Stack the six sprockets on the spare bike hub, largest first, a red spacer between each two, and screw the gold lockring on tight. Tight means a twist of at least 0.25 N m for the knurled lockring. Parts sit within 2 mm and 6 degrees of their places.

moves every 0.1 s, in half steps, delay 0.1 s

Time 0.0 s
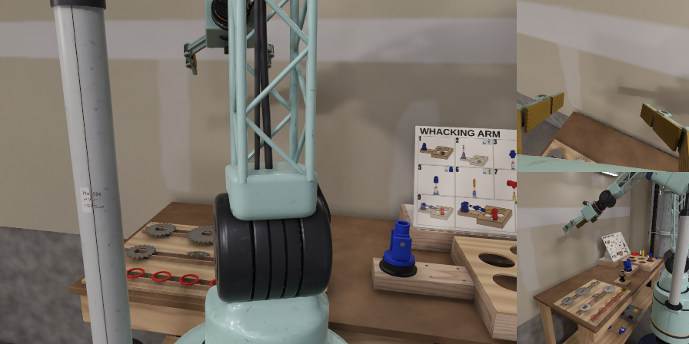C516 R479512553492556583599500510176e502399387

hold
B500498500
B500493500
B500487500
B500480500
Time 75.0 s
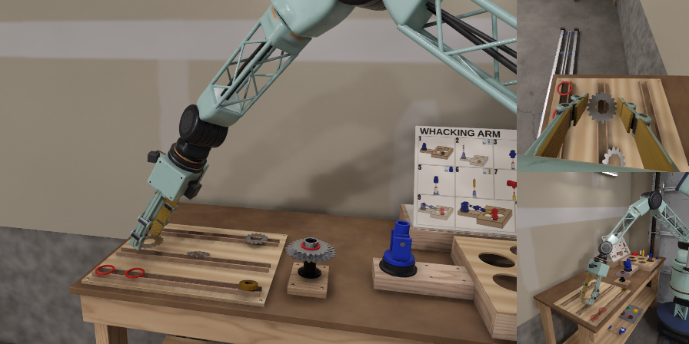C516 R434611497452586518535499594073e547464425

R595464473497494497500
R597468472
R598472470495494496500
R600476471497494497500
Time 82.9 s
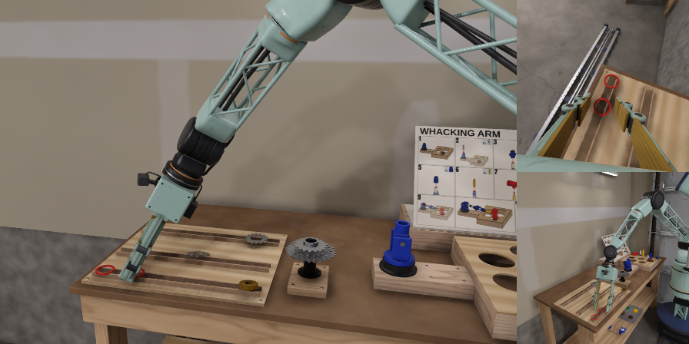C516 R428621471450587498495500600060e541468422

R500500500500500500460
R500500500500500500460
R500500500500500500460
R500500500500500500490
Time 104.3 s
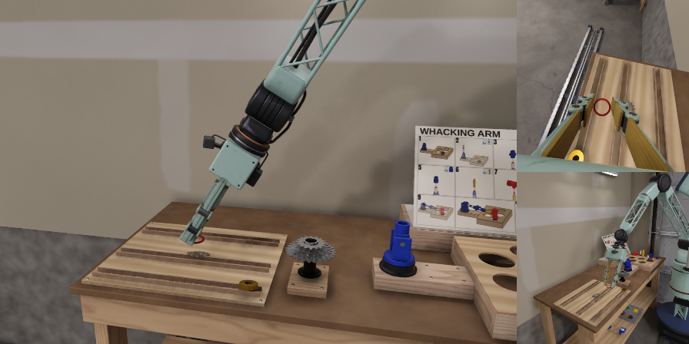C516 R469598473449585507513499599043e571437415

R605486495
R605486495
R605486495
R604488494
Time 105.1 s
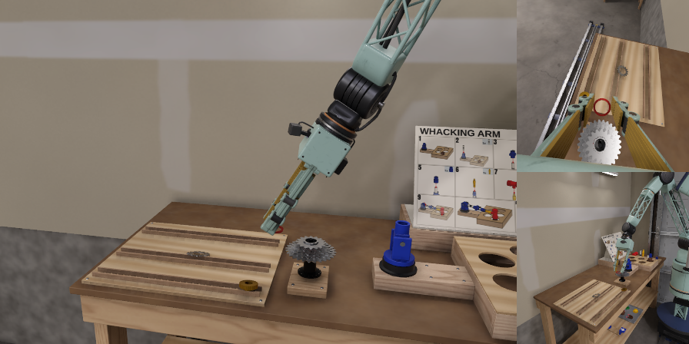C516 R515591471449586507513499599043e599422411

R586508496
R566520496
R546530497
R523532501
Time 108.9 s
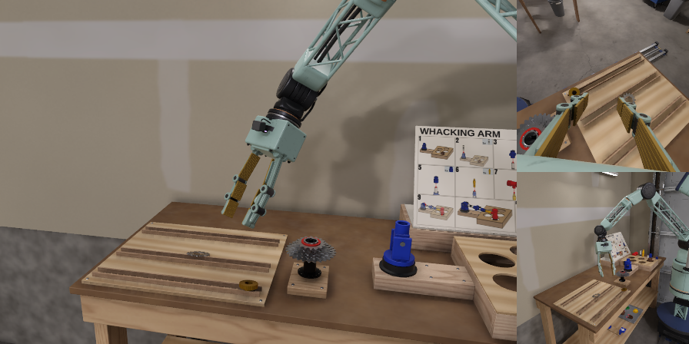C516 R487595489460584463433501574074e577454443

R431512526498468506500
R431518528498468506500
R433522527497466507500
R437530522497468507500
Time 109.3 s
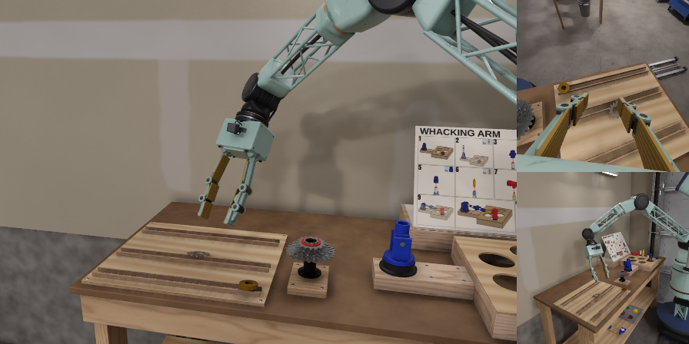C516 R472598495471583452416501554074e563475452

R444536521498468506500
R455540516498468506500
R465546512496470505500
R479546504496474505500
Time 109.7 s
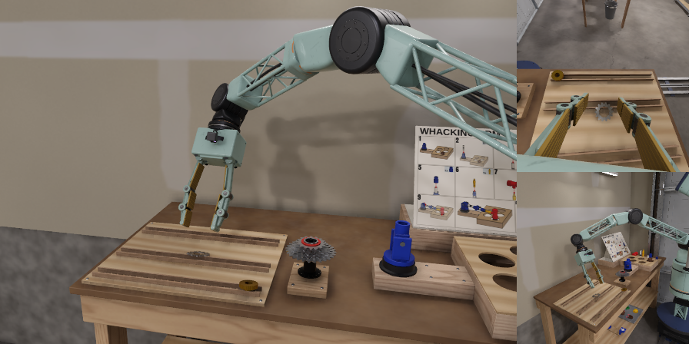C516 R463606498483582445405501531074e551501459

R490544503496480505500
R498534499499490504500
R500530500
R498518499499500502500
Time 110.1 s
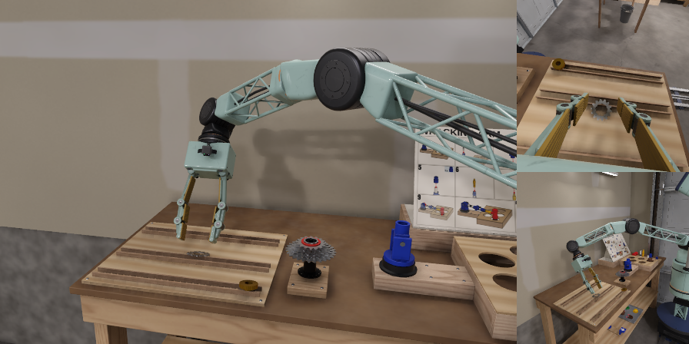C516 R462614498488581443402500521074e547513462

R499512502
R500504500
hold
R500502500
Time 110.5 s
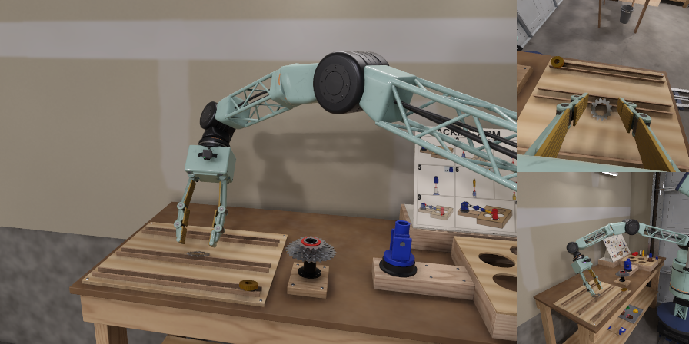C516 R462615499487581442402500521074e547514462

hold
hold
R500514500
R500528500498502499500
R500532500
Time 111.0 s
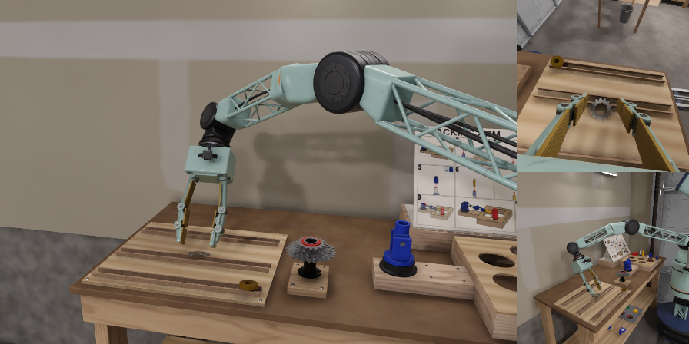C516 R462617499487581442402500521074e547516463

R502522501
R500510500
hold
hold
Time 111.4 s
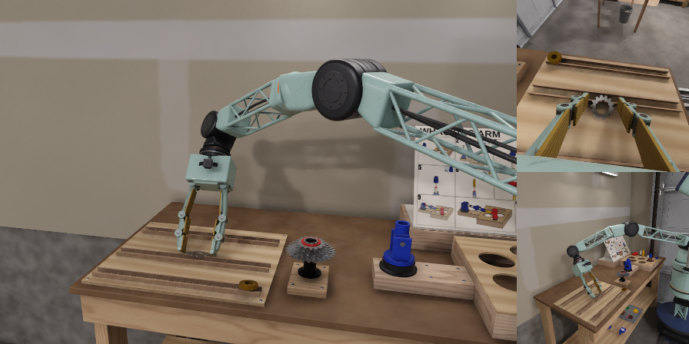C516 R462622499487580442402500522074e547518463

R500500500500500500460
R500500500500500500460
R500500500500500500460
hold
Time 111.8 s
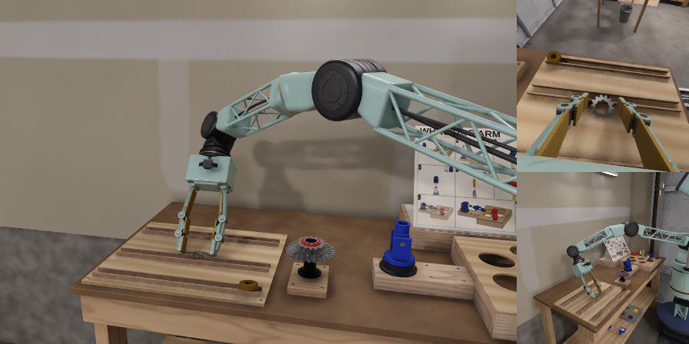C516 R462621499487580442402500522064e547518463

R500500500500500500460
R500500500500500500490
R500500500500500500490
R500500500500500500490
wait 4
R500490500
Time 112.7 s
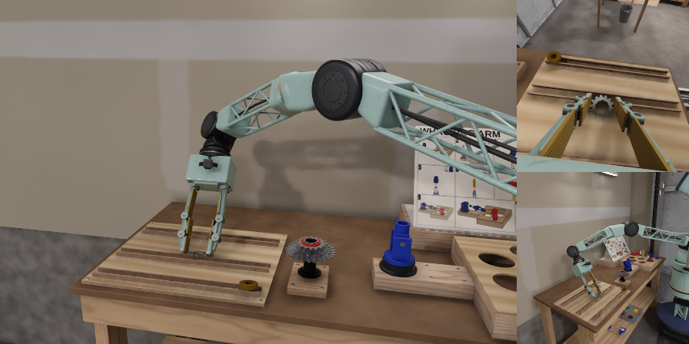C516 R462621499487580442402500522057e547518463

R503480499500502500500
R512464496502508501500
R521454491504516500500
R534450486507522499500
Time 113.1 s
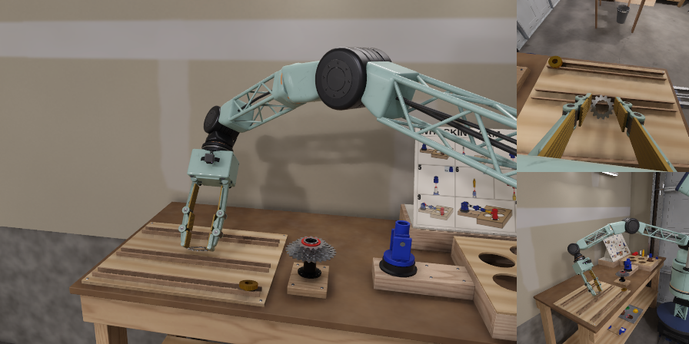C516 R464615498483580443404500528057e550506461

R543456483508524497500
R551458480509524495500
R557460476509526495500
R562460473509528493500
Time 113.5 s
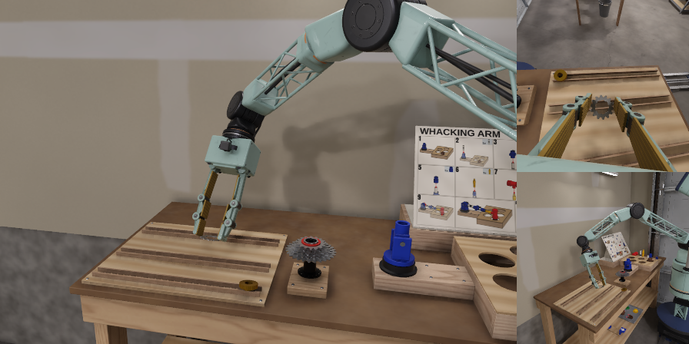C516 R475606493473583452412499547057e562478454

R569462472507530492500
R574464467508530490500
R575466468506530490500
R577468468506532490500
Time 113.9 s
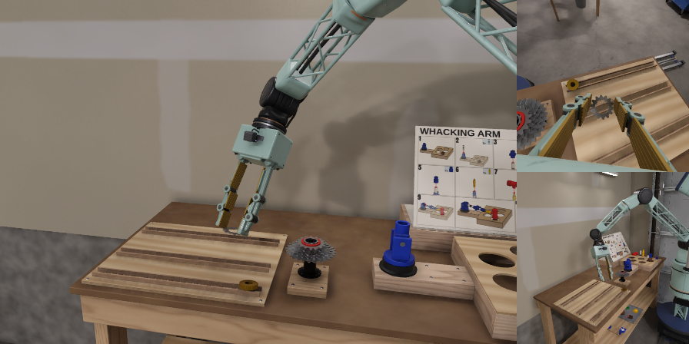C516 R490599486465587465426498568057e576453442

R577472468504532489500
R576474466504532489500
R575478468505532487500
R576480466503532486500
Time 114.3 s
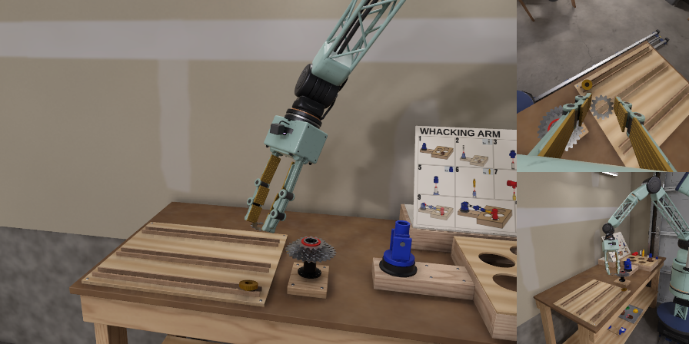C516 R507593479462590478447498585057e589435429

R575486468503532486500
R574494471503530488500
R564502474501532487500
R554510478501532487500
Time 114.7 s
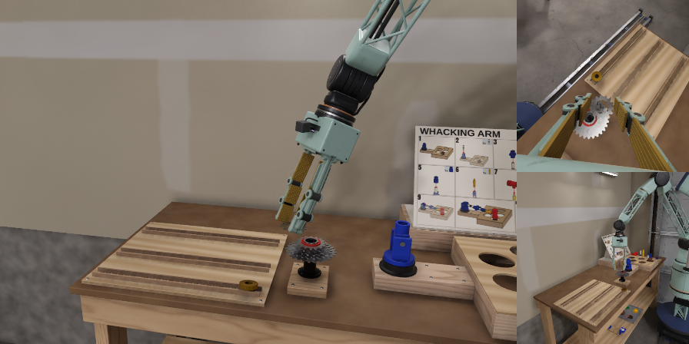C516 R524592473464593490470499595057e599425417

R536520484501526487500
R523526490502518490500
R510526496500510494500
R503520499
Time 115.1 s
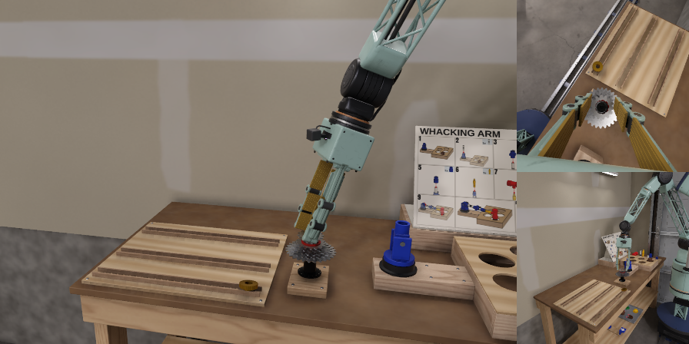C516 R530597470468595496485499599057e599423415

R499512502
R499506502
R499502502
hold
R497504501
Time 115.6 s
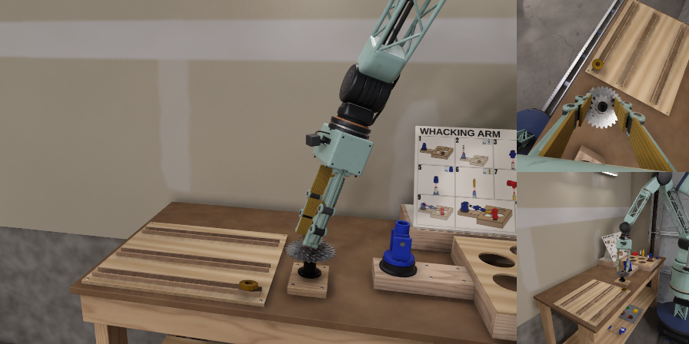C516 R530598470468595496485499599057e598424416

R496504499
R498504499
R500504500
hold
R499504502
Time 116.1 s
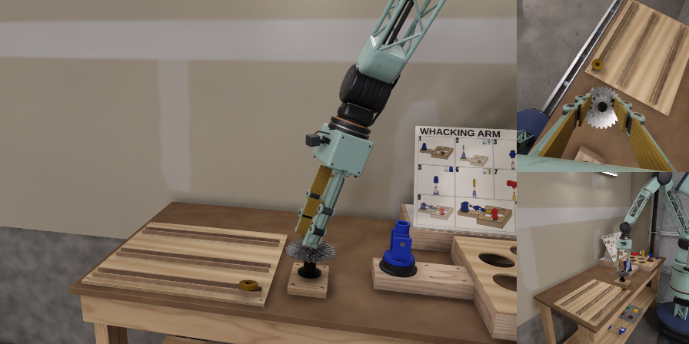C516 R530598470468595496485499599057e598424416

hold
R498506499
hold
hold
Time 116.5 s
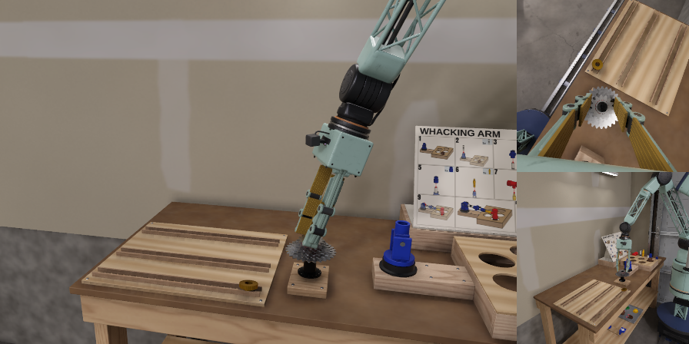C516 R530598470468595496485499599057e598424415

R500506500
hold
hold
R500504500
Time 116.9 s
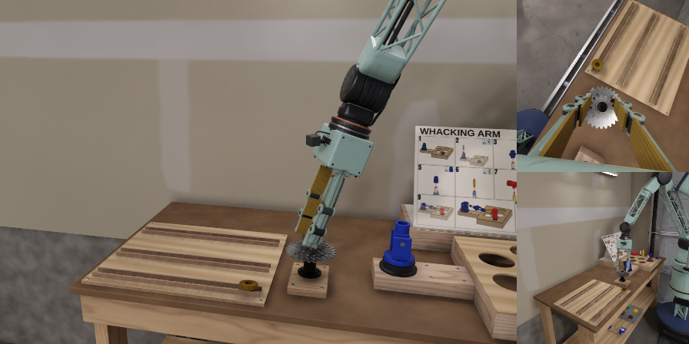C516 R530598470468595496485499599057e598424415

R500502500
R499502502
hold
hold
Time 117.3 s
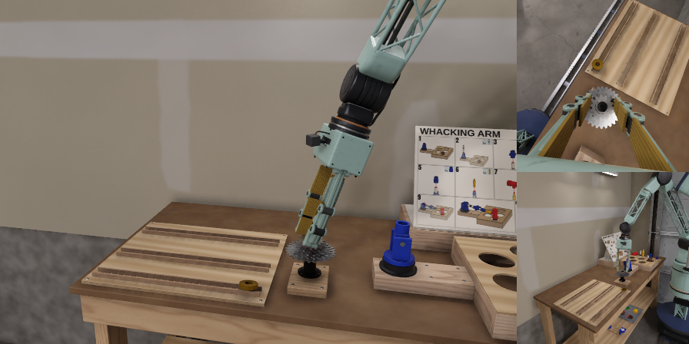C516 R530598470468595496485499599057e598424416

R498502499
hold
R501500498
hold
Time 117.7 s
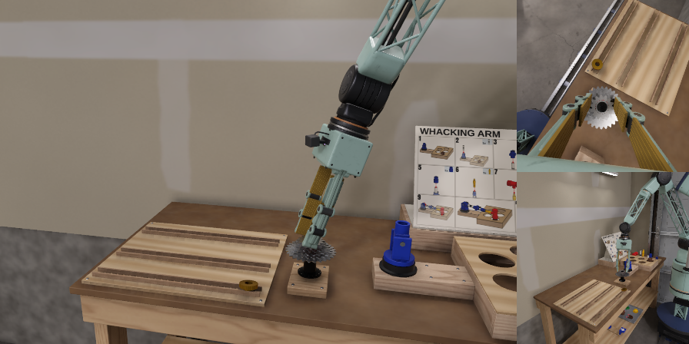C516 R530598470468595496485499599057e598424416

R502502501
R499502502
hold
R498500499
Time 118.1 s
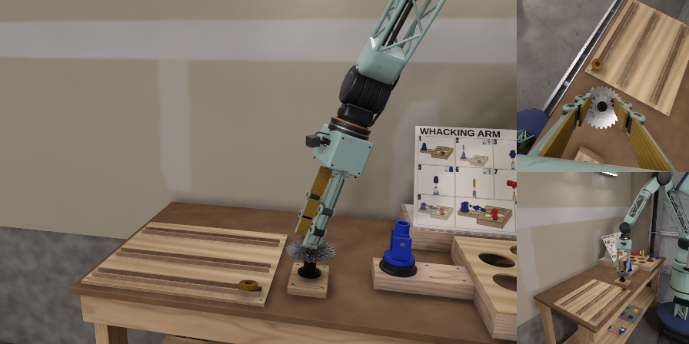C516 R530599470468595496485499599057e598424416

hold
R501502498
R500502500
hold
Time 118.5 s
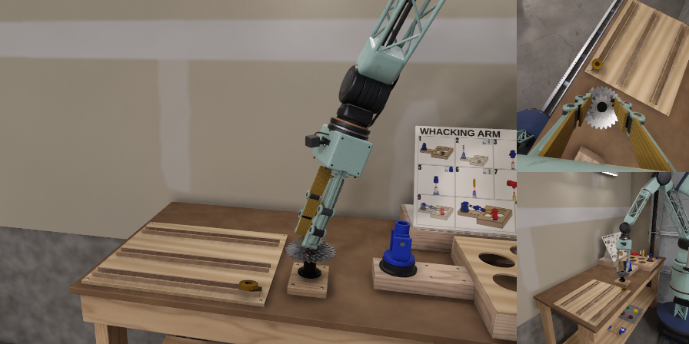C516 R530599470468595496485499599057e598424416

hold
R500502500500500500512
hold
hold
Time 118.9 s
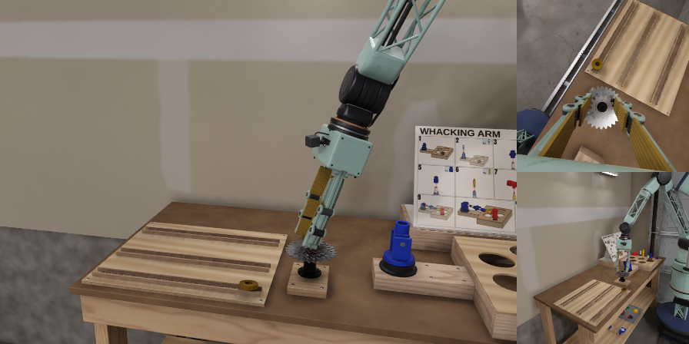C516 R530599470468595496485499599060e598424416

R501500498
hold
hold
hold
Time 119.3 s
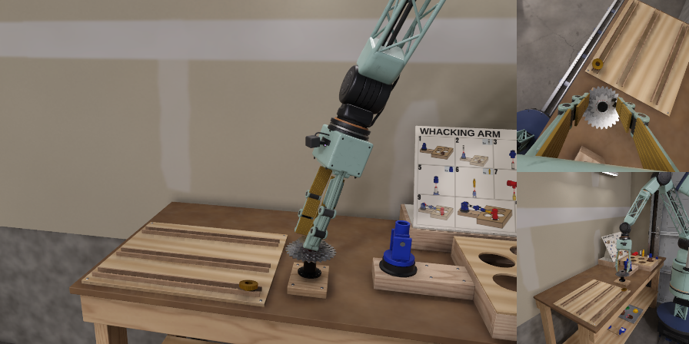C516 R530599470468595496485499599070e598424416

R499494502
R499488502500498500488
R496480499500492500500
R490476494501484498500
R474476490500474496500
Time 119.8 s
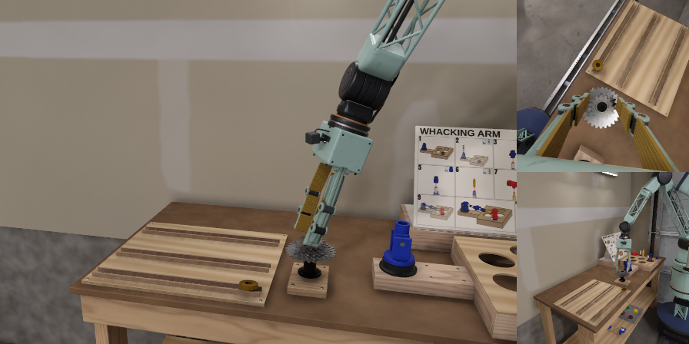C516 R529595470469595495481499598061e599423414

R458482485500468496500
R448490484500466496500
R445496480501464498500
R445500480501464498500
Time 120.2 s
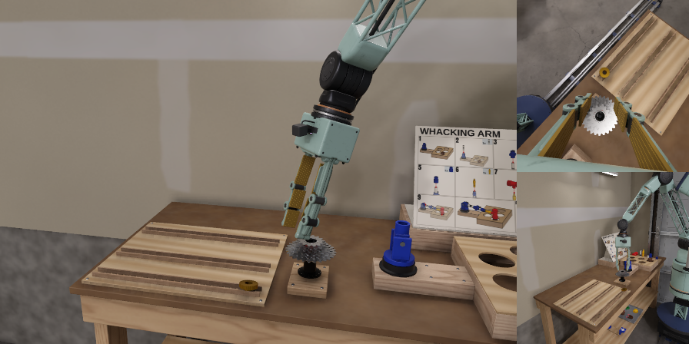C516 R520592467474596489458499591058e592425414

R445504480501466498500
R445508482501466498500
R447512483502464501500
R449518482502464501500
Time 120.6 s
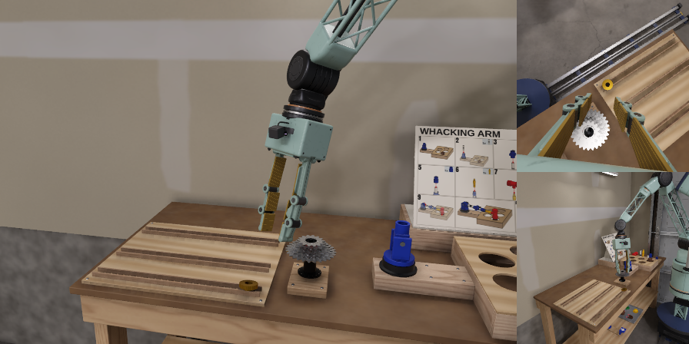C516 R508593462481597483435500576058e582431415

R452522481502466501500
R458530485503466499500
R467536487503466499500
R476542490502466501500
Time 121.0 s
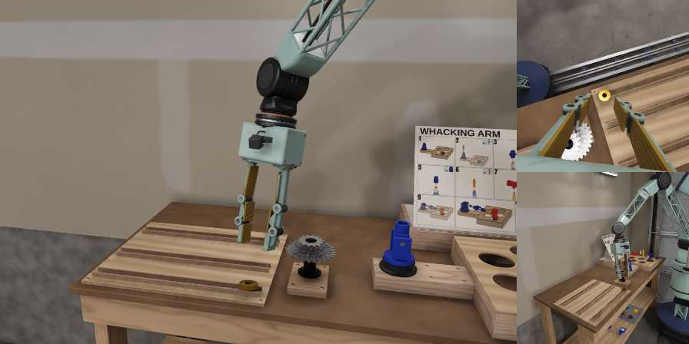C516 R499598459487597480417500555058e572437416

R486542492502466501500
R495540496504466501500
R499534497504468500500
R503530499504472500500
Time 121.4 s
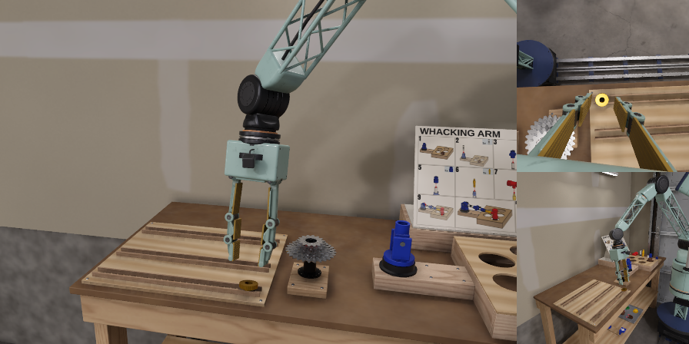C516 R496607457493598480405500532058e565444419

R501526498502480501500
R503520499502490501500
R500516500
R500512500
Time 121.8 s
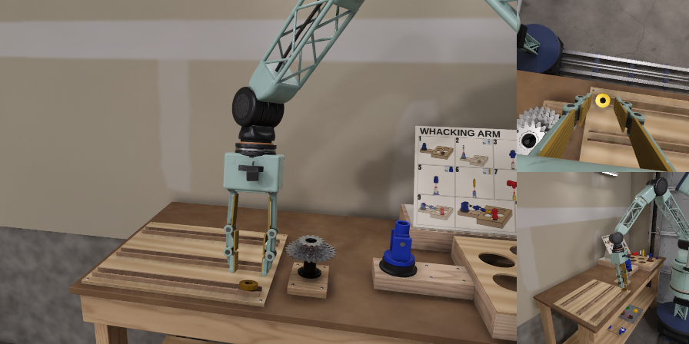C516 R496613457496598480402500519058e563446420

R500508500500500500500
hold
hold
hold
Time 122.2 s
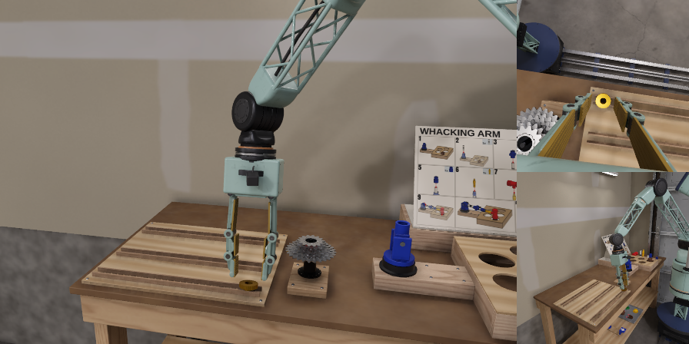C516 R496614457496598480402500519058e562447420

R499514502498500499500
R499528504
R497532501498500499500
R499522497
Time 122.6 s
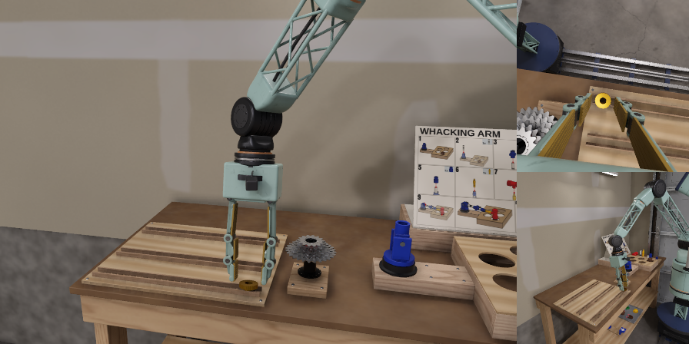C516 R496619457496598479402500519058e560450422

R501512498
R501504498
hold
R500500500500500500460
